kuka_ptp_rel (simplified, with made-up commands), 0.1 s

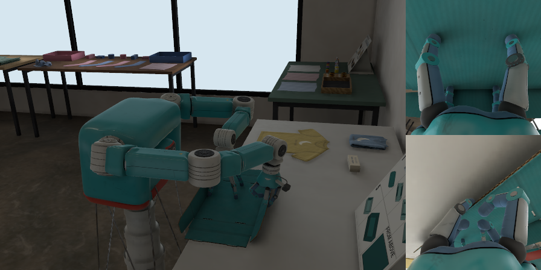R joints 91 23 -76 65 -85 89 59, 518 -42 44, -9 -1 -100, -100 -1 9, 11, tips 0 -5 126, 19 0 91, 0 20 91, -19 0 91. L joints 82 40 -78 121 -97 85 53, 339 86 12, 0 -1 -100, 71 -71 0, 126, tips 0 73 123, 74 0 122, 0 -74 123, -73 0 123. Torso joints 346. Base. Camera 689 -1294 781, -28 89 -35, 96 28 -4

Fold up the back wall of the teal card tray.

R: PTP_REL {A1 0.02, A2 0.75, A3 0.12, A4 2.06, A5 0.14, A6 0.06, A7 1.35}
R: GRIP(0.0)
L: GRIP(118.4)
L: SET_index({index_x -0.5, index_y 0.0, index_z 1.0})
